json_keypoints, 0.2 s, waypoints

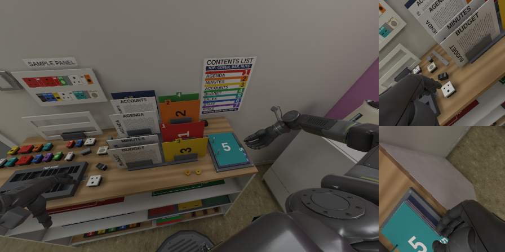R 360 -512 66, 27 92 -29, 12 -33 -93, 13, tips 15 33 124, 21 61 125, 4 61 125, -12 61 122, -27 64 109. L 359 267 144, 0 0 -100, -94 34 0, 96, tips 15 12 123, 21 -106 124, 4 -106 125, -13 -107 122, -28 -104 102. Base. Camera 74 -36 580, 67 -31 -67, -41 -91 1
{"right": {"points": [327.7, -621.8, 100.9, 358.1, -506.2, 81.3, 362.1, -517.2, 50.5], "thumb": [14.8, 32.9, 123.9], "index": [20.8, 61.1, 125.4], "middle": [3.5, 60.6, 124.9], "ring": [-12.3, 61.1, 121.8], "little": [-27.4, 63.6, 108.8]}, "left": {"points": [359.0, 267.0, 263.6, 304.6, 286.9, 143.6, 413.6, 247.3, 143.6], "thumb": [15.1, 12.0, 123.1], "index": [21.1, -105.7, 124.2], "middle": [4.0, -106.2, 125.3], "ring": [-12.5, -106.9, 121.5], "little": [-28.1, -104.4, 102.2]}, "base": [0.0, 0.0, 0.000]}

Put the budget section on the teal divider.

{"right": {"points": [342.5, -579.1, 161.9, 363.8, -464.0, 130.6, 371.1, -478.2, 101.2], "thumb": [14.9, 33.3, 123.9], "index": [20.0, 62.1, 125.2], "middle": [3.6, 60.7, 125.0], "ring": [-12.3, 60.6, 121.3], "little": [-27.5, 63.6, 108.8]}, "left": {"points": [359.5, 268.1, 263.1, 305.1, 287.9, 143.0, 414.1, 248.3, 143.1]}, "base": [0.1, -0.6, 0.000]}
